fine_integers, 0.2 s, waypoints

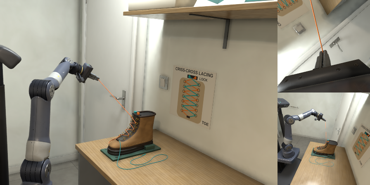R 517 336 360, 91 9 -40, -41 30 -86, 1. Base. Camera -205 -1167 642, 56 80 -21, 83 -56 6
51662,33618,35977,-12606,16263,-7148,143,0,0,0

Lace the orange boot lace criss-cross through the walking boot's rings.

51323,35241,34931,-12909,16171,-7157,0,2,0,-2
